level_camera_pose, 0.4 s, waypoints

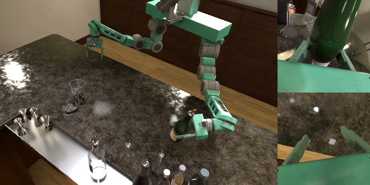R -281 901 1436, -6 99 -8, -100 -6 -1, 104. L 241 810 669, -97 23 -4, -10 -27 96, 68. Base. Camera 954, 5 66 75, 100 -7 0
R430725609494599492400494499104 L560702417403523496490473596068 B500500500

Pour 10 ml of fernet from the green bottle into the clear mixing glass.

L542702438404523514503459591054
